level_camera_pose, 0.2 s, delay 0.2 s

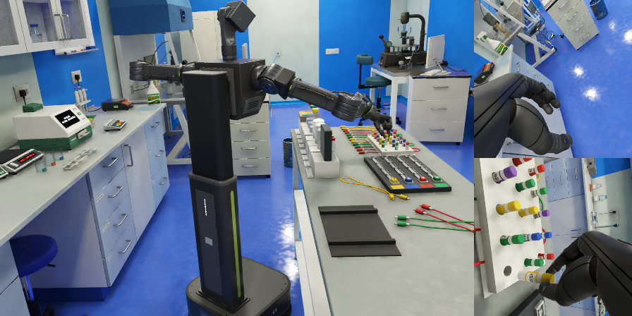R 644 520 1739, 25 85 -46, 90 -2 44, 3, tips 13 28 104, 13 50 105, 5 37 55, -8 34 50, -17 34 44. L -285 410 2263, -1 100 0, 10 0 -99, 36, tips 13 -15 105, 20 -64 105, 6 -64 105, -8 -34 55, -18 -33 50. Base. Camera 614, -2 32 95, 100 6 0
R661630685525585454590498544003t500500500i500500500m500500500r500500500l500500500 L429603816499600500510500401036t500500500i500500500m500500500r500500500l500500500 B500500500

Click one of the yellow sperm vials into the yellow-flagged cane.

R654625668513597479595494530000t501507498i501494498r499502498 L429602816m500499500
